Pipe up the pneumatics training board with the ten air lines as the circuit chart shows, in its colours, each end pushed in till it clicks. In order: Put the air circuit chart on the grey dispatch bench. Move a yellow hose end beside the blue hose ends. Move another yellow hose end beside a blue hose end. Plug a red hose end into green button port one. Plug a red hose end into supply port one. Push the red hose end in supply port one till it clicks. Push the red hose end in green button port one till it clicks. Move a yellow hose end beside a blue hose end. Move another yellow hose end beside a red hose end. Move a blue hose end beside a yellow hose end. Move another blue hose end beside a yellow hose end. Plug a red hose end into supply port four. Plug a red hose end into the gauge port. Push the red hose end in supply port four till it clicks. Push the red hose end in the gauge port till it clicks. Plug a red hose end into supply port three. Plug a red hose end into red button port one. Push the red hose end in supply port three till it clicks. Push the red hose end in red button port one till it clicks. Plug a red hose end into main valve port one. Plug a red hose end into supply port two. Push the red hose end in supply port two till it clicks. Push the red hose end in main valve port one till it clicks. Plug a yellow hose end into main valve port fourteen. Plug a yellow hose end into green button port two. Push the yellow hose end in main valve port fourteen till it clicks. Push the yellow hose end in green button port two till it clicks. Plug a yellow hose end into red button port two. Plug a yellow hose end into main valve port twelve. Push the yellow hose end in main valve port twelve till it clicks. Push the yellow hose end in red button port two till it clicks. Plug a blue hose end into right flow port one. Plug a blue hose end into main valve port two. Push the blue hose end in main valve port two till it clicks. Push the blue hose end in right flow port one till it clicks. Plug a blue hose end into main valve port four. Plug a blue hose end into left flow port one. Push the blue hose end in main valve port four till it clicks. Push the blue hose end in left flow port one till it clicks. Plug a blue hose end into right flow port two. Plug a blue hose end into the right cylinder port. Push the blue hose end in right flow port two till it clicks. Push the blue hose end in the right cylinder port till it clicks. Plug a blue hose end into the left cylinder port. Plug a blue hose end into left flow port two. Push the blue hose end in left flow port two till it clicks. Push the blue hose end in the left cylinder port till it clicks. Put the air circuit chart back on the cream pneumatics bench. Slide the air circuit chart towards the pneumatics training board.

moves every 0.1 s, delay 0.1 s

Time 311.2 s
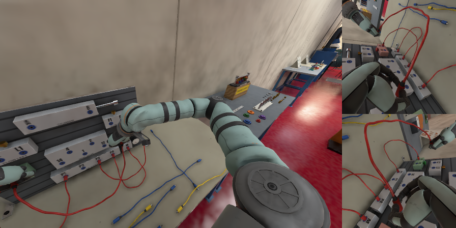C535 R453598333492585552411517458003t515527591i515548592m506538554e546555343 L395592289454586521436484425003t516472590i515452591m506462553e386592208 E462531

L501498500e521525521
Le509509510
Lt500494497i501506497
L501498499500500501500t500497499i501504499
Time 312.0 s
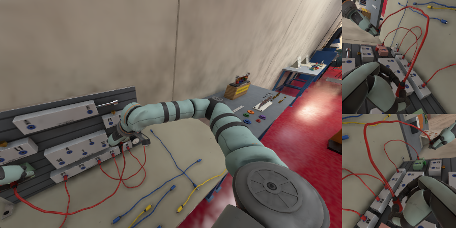C535 R453597333492585552411517458003t515527591i515548592m506538554e546556343 L395591290453586521436483425003t516473591i516451592m506463554e392599214 E462531

Rt500504498i501495497m500500501e492548492
R500499499500500500500t500505498e488551488
Rt500506497i501494496m500500499e485551484
R501499499t500507497i501493496e481550479
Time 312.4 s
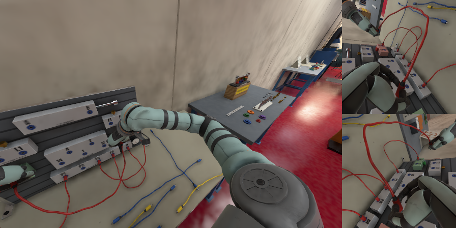C535 R453597333491585551411517457003t515527591i515548592m506538554e541582338 L395591289453586521436483425003t516473591i515452592m506463554e392599213 E462531

Re477548475
Rt500508497i501492496e474544471
Ri502492496e480529478
hold
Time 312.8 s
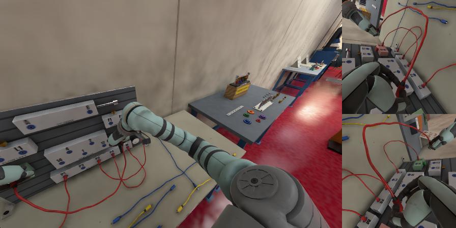C535 R453597333491586551411516457003t514527590i515547592m506538553e534597329 L395591289453586521436483425003t516473591i515452592m506463554e392599214 E462531

Rt501506497i502494496
Rt501503499i500496498
hold
R501499499t501504498m500500501 L501499500t499496498m500500501
